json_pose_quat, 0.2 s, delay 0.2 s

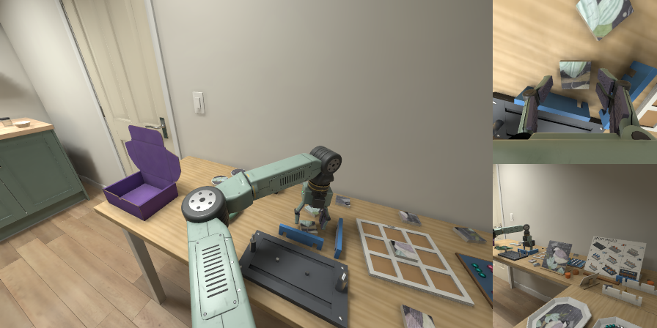R 757 56 42, 0 1 -100, 33 -94 -1, 76. Base. Camera 237 42 526, 78 41 -47, 46 -89 0
{"arm": {"position": [0.757, 0.056, 0.042], "rotation": [0.004, -0.986, -0.170, 0.001], "gripper": 0.076}, "base": [0.000, 0.000, 0.000]}

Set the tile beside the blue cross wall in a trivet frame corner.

{"arm": {"position": [0.759, 0.056, 0.025], "rotation": [0.006, -0.985, -0.170, 0.000]}}
